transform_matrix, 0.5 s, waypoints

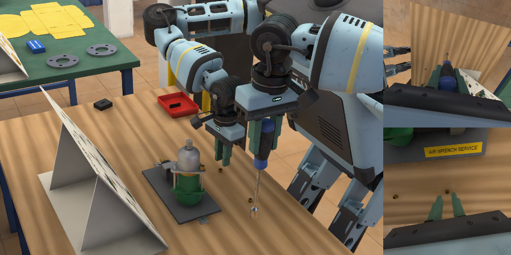R 306 -79 44, 1 0 -100, 15 -99 0, 22. L 437 273 334, 1 0 -100, 100 -1 1, 29. Base. Camera 925 925 849, -39 -76 -51, -89 45 2
right matrix: 0.989 0.150 0.011 0.306 0.150 -0.989 -0.003 -0.079 0.010 0.005 -1.000 0.044; gripper: 0.022
left matrix: 0.014 1.000 0.007 0.437 1.000 -0.014 -0.005 0.273 -0.005 0.007 -1.000 0.334; gripper: 0.029
base: 0.000 0.000 0.000

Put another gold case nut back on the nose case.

right matrix: 0.990 0.140 -0.001 0.304 0.140 -0.990 0.000 -0.080 -0.001 0.000 -1.000 0.014
left gripper: 0.000
